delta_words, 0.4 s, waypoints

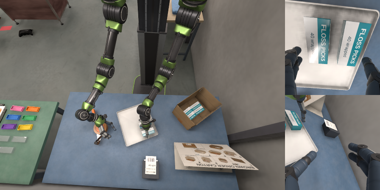R -246 943 145, 68 36 -64, -26 -70 -67, 68, tips 0 -44 146, 12 42 147, -12 42 147. L -16 1074 201, -12 99 -4, 34 0 -94, 126, tips 0 74 146, 12 -74 146, -12 -74 147. Base. Camera 1910, -2 91 42, 100 3 0

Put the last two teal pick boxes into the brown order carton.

R right 0 open 1i500500500m500500500 L down 21t500500500i500501500m500500500 B500500500
